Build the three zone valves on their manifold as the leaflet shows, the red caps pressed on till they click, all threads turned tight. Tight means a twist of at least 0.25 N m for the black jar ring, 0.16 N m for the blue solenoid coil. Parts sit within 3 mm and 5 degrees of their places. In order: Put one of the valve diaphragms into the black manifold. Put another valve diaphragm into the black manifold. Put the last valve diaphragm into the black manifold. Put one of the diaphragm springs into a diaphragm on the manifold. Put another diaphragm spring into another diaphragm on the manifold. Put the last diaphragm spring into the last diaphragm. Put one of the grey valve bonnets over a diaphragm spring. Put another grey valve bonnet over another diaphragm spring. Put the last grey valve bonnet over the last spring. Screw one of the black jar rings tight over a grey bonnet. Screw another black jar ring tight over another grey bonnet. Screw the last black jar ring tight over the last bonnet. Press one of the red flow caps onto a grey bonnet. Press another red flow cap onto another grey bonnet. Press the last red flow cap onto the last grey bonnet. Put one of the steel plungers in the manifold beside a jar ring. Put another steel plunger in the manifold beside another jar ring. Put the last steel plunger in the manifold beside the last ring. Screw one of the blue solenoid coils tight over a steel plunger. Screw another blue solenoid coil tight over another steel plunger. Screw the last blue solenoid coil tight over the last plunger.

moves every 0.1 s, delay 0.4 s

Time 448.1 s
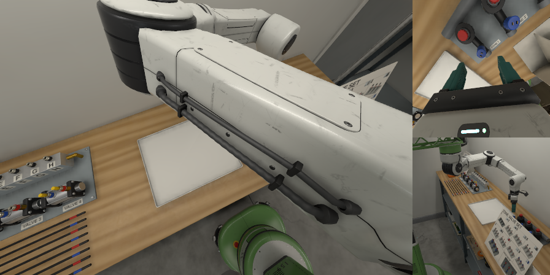C568 R543616340500600500598500482076e482530292 E472568

hold
hold
hold
hold
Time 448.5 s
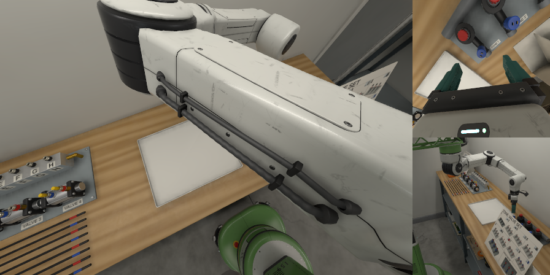C568 R543616340500600500598500482093e482530292 E472568

hold
hold
hold
hold
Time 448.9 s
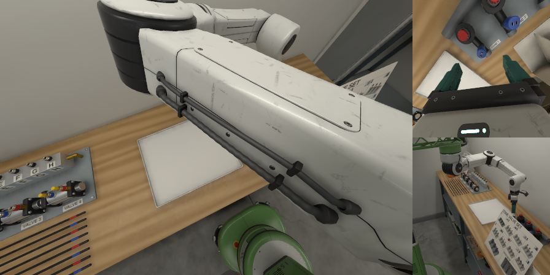C568 R543616340500600500598500482093e482530292 E472568

hold
hold
hold
hold
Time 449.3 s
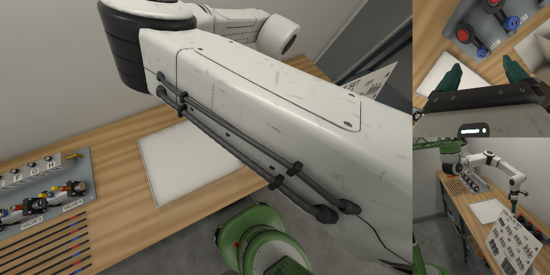C568 R543616340500600500598500482093e482530292 E472568

done
